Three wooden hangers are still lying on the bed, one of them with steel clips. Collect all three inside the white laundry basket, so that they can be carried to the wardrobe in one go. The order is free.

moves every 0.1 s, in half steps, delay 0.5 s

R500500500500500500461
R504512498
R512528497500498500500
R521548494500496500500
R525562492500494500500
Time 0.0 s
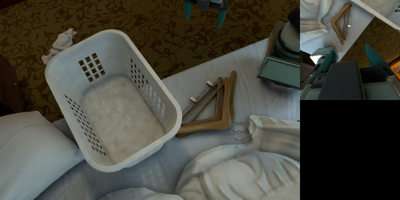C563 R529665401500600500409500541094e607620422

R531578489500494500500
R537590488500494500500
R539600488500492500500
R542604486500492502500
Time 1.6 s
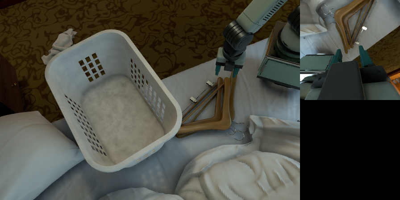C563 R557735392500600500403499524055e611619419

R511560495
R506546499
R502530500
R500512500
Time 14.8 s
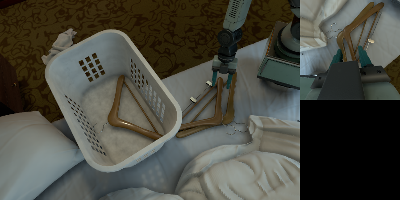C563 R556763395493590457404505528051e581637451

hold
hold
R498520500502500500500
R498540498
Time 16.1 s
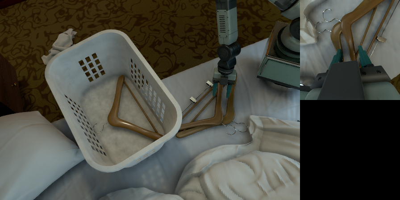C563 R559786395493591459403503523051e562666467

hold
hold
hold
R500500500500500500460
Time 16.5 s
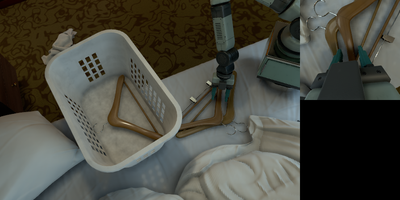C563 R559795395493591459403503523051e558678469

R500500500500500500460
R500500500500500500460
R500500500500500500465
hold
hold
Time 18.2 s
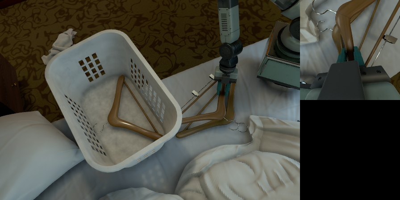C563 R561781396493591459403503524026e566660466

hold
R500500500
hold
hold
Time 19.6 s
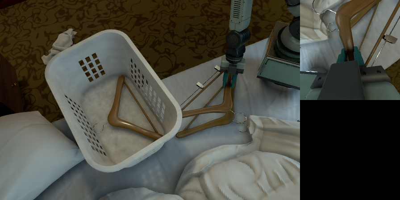C563 R565767397493591459403503524026e579642460

R490400517513536489500
R487396515515542489500
R481400510515546493500
R472404503512550499500
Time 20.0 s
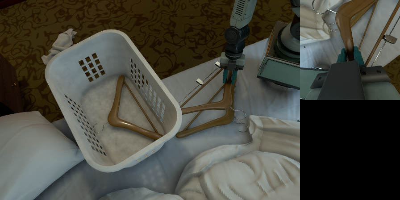C563 R565760399497592461404508527026e588630445

R464408497512552503500
R451412487510552505500
R436420476507550507500
R421432466503546508500
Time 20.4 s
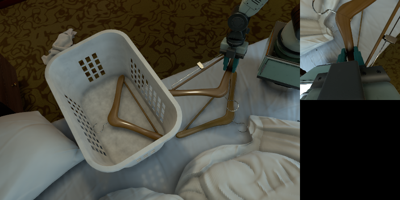C563 R563739403497595470415513550026e613618429

R410444457501542508500
R400456452501536508500
R395466448499532508500
R395478446497528506500
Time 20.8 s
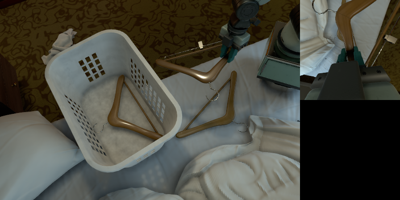C563 R555719402487598482440507580026e628616428

R395488446497524506500
R393496443497522506500
R393502443497520506500e407546465
R393508443497518506500
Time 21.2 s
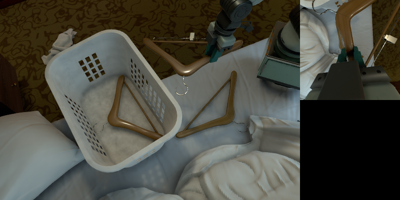C563 R536706394478597491468502595026e619617425

R393512445497518506500
R397518446495518506500
R399528446495518508500
R401538448495518508500
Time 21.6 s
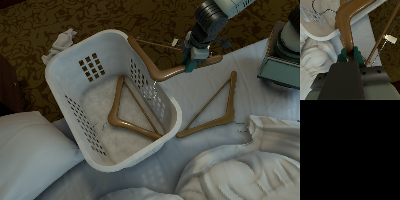C563 R513703382473596494487502599026e600623418

R406548453495518506500
R417564462495518506500
R429576467495518506500
R446586479495518506500
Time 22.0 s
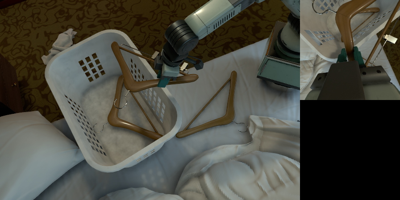C563 R490706370470595497501504600026e579638409

R459604486495518506500
R473606493496516504500
R482606498496514502500
R490598501498512502500
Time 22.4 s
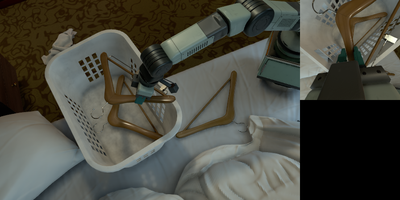C563 R470717360467594498515507599026e563663397

R496592504498512502500
R495576506498510502500
R497572506500508502500
R500558504500506502500
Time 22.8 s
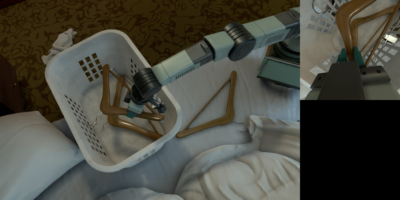C563 R461738357464593500528511595026e555684392

R500548504500506500500
R498536504
R498530502500504500500
R498516500
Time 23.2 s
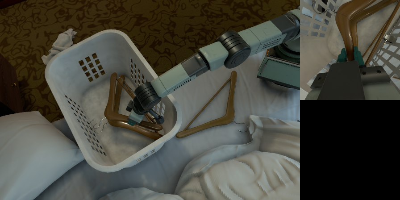C563 R459759357464593501537513592026e554693391

hold
R500498500
hold
hold
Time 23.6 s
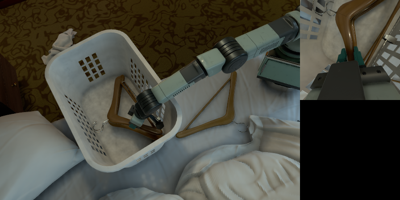C563 R459770358464593502540514591026e553700391

R500500500500500500530
hold
hold
hold
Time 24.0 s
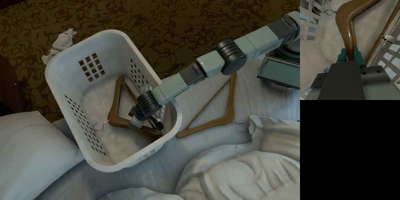C563 R459772358463593502541514590026e553702391

hold
hold
hold
hold
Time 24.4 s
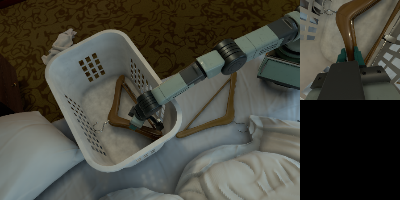C563 R459772358463593502541514590034e553702391

R504478500500500500509
R508456501500498498500
R514434499
R520422500502496496500
R530400501503492494500
R540390502503490492500
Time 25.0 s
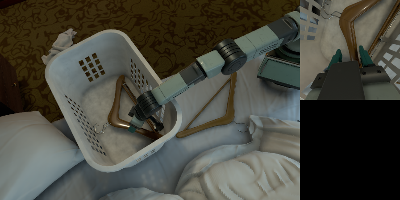C563 R459772358463593502541514590056e553702391

R550384501503490490500e528404519
R560388498505488490500
R572392499505484490500
R584402500505482488500
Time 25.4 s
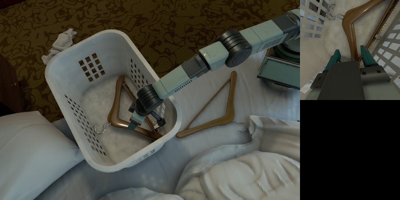C563 R462759358464593502540513591065e555688391

R598416503505482486500
R610438505503480486500
R622462508503480488500
R627488512503478486500
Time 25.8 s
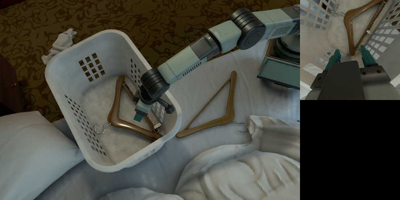C563 R472735358470595502533509594065e562667394

R627520514503478486500
R619548518503480486500
R609570515503482488500
R601582516503482488500e519484514
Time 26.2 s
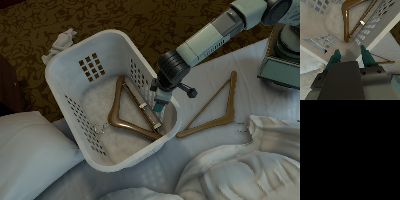C563 R493717359477597501520504598065e575646399

R593592515501484488500
R585594514501486490500
R583602514501484490500
R571602513501486490500
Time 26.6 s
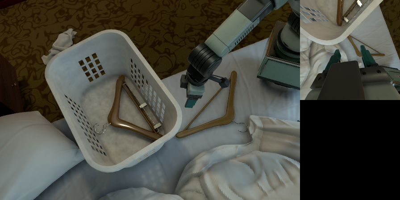C563 R519720362486599500504500600065e590632405

R563600512501488492500
R553596509501490494500
R538584506500492496500
R528574505500496496500
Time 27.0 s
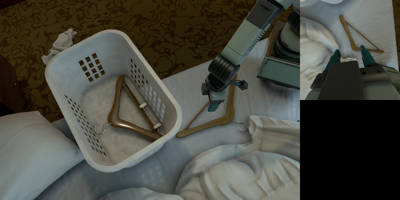C563 R540739365493600500492499600065e592630406

R518560504500498498500
R508544503
R504526500500498500500
hold
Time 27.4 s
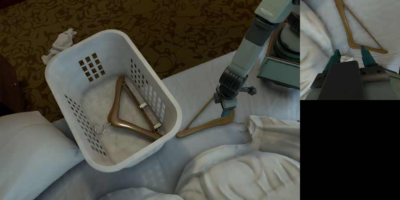C563 R554761367499600501482499598065e587635401

hold
hold
hold
R498518500
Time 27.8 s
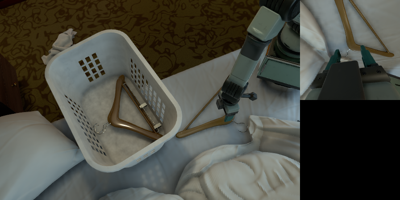C563 R558774368501600501480499598065e581642394

R498540498
R498556498
R498562500500502502500
R498564500
R500562498
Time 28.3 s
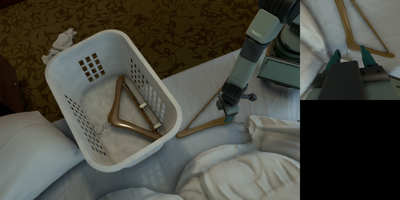C563 R558776368500600501479499598065e581643394

R500550498
R500542500
R498530502
R500522500
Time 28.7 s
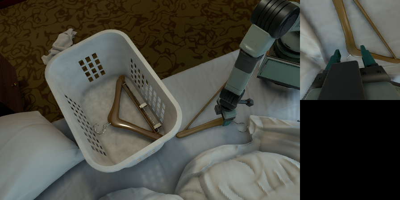C563 R558786368500600501480499598065e576651388

R502512500
hold
R500500500
hold
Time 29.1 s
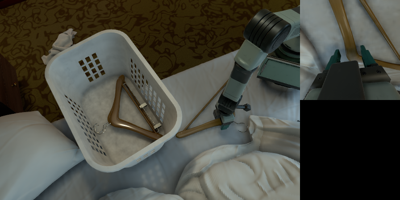C563 R558799368500600501480499598065e573660382

R500500500500500500460
R500500500500500500460
R500500500500500500460
R500500500500500500460
R500500498500500500460
hold
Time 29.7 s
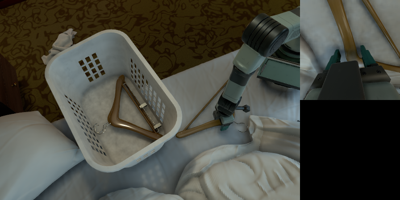C563 R558801368500600501480499598065e572663381

R500496500
R500484500
R500468500
R500452500
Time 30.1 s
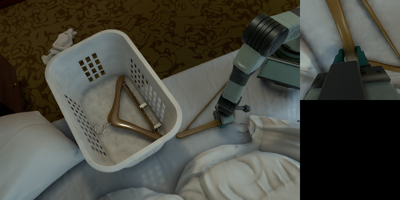C563 R558801368500600501480499598041e572663381

R500440500
R500432500e521446536
R500426502e522444540
R498428500e524448539
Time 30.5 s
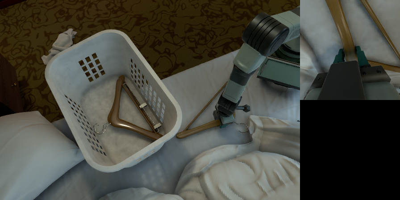C563 R558800368500600501480499598041e572662382

R500438500e525456533
R500450500e522466526
R500458500e518474522
R500476500e511486513
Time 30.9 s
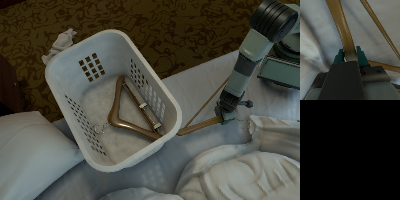C563 R558787368500600501480499598041e576652387

R500492500
hold
hold
hold
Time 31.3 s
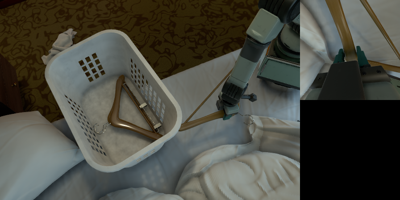C563 R558774368500600501480499598041e582642395

R502480498502498500500
R505460494502494502500
R507442489500490502500
R506428482498484504500
R501412474497478506500
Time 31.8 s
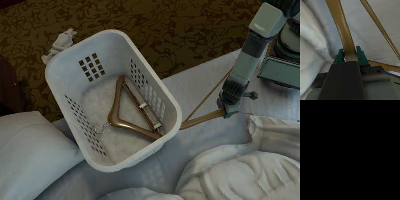C563 R558771368500600501480499598041e583640396

R491402469497472508500
R477396466497466510500
R463396464499462514500
R443400466498460516500
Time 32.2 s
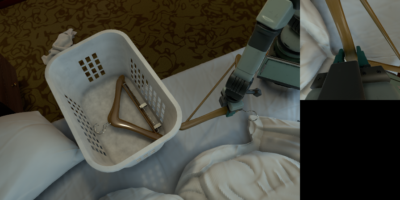C563 R559761366498600501475499597041e587636399

R426404471498462516500
R412418479501466514500
R401430486503468514500e471510511
R394444492503472514500e457518508
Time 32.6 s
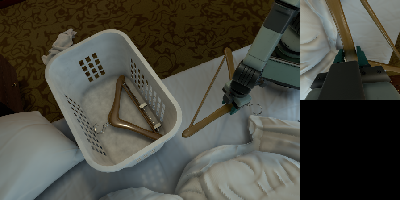C563 R556740359492600497454499589041e598627406

R388450495501474514500
R386458499503476512500
R381462503503478512500
R381468503503478512500
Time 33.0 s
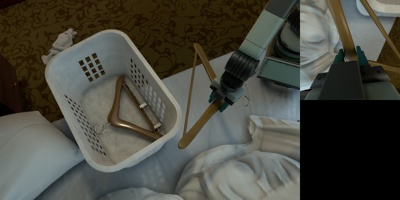C563 R539721354482598494431492572041e600625410

R379470502505478513500
R381476505505478511500
R381482509505478513500
R380494514505478513500
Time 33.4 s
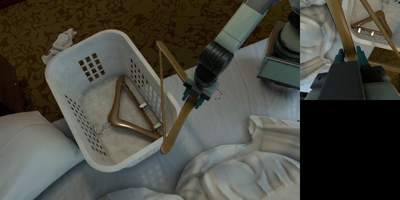C563 R515710353475596491419484557041e589630411

R384508517505476513500
R393534528505476513500
R406556539507476511500
R425576543507478509500
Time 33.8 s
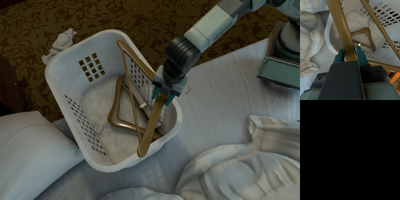C563 R489704354469595490412476541041e575642408

R442594543505478507500
R458602540506480505500
R470608535506482503500
R481608530508482501500
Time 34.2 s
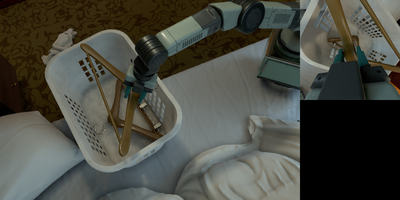C563 R465709359464593487408468524041e560663404

R487606527508484501500
R492600523506486501500
R496588520504488498500
R498578516504488498500
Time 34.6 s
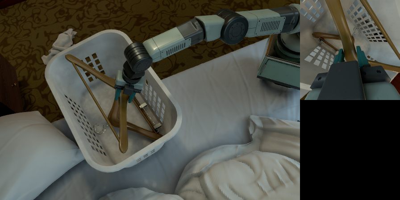C563 R454730369463592486407464507041e552679406

R497568512504490500500
R497556510504492500500
R499546508504494498500
R499536506502494500500
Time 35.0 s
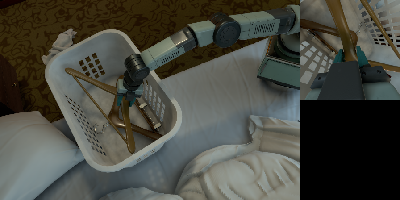C563 R451752374465593486407464494041e548688410

R500526504502496500500
R500514504
hold
hold
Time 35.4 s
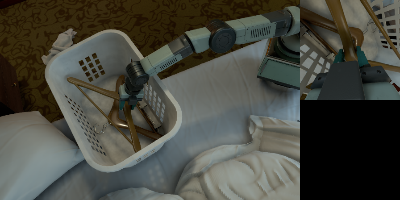C563 R451766377467593486407465486041e547697411

R498500500500500500522
hold
R500500498
hold
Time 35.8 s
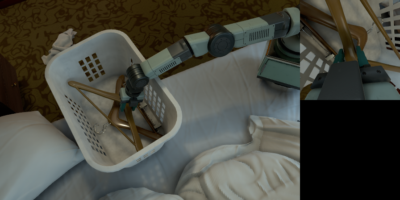C563 R451771378468594487407466483041e546702411

hold
hold
hold
hold
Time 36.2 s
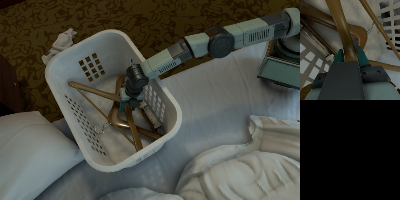C563 R451771378468594487407466483051e546704410

R504480500500500500531
R506458501
R508436501500500498500
R512422501500500496500
R514402499500500496500
R520392498503500494500
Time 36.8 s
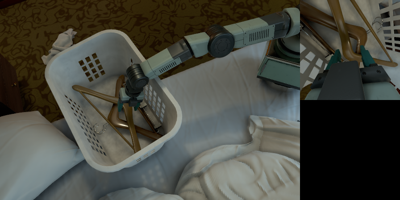C563 R451771378468594487407466483063e546703410

R530386499503500492500e515438508
R540382504503500492500
R551390513503500494500
R563392518503500494500
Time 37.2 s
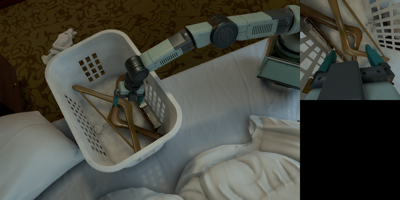C563 R453756378469594487407467483094e547692412

R572404525503500494500
R580412528501500494500
R583424530503500494500
R581436530503500494500
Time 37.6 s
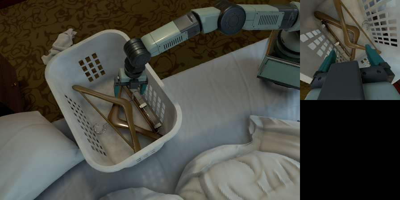C563 R460731378474596489406472483094e551677414

R572450527
R560458524500500496500
R546470519
R535478513500498496500
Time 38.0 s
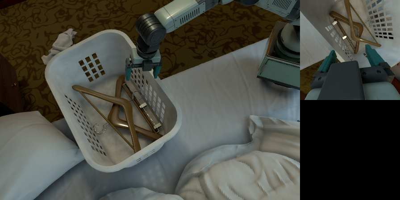C563 R476710383477597490405475483094e562653423

R519486508
hold
hold
hold
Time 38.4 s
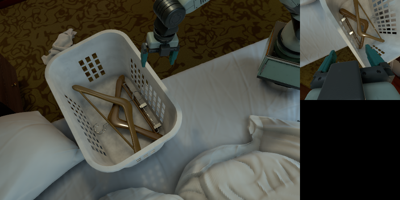C563 R491700389479597491404478482094e576638429

hold
hold
hold
hold
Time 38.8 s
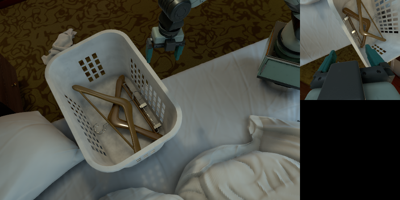C563 R495697390480598491404479482094e580634431

hold
hold
hold
hold
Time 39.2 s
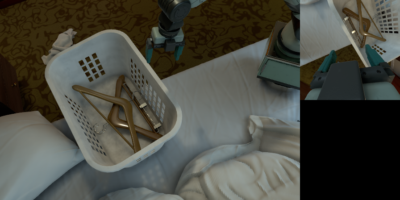C563 R495697390481598491404479482094e580635431

hold
hold
